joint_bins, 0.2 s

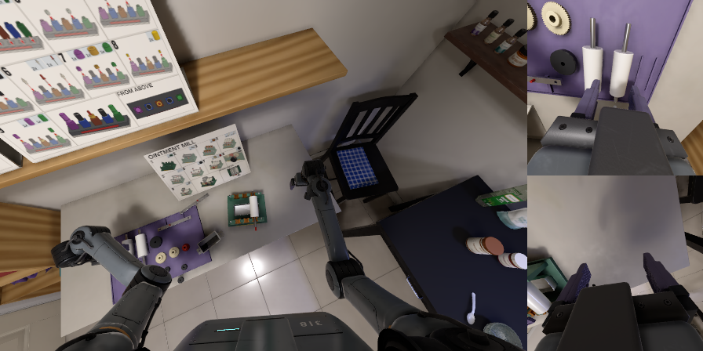R joints 6 -1 -5 86 0 -92 5, 469 -207 117, 0 0 -100, 0 -100 0, 94. L joints 11 10 58 74 68 -86 70, 227 633 102, 1 -1 -100, -27 96 -1, 52. Torso joints 632. Base. Camera 216 -3 939, 36 -2 -93, -6 -100 0

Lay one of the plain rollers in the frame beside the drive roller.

128 128 128 128 128 128 128 255 137 128 142 119 120 142 134 141 128 128 128 128
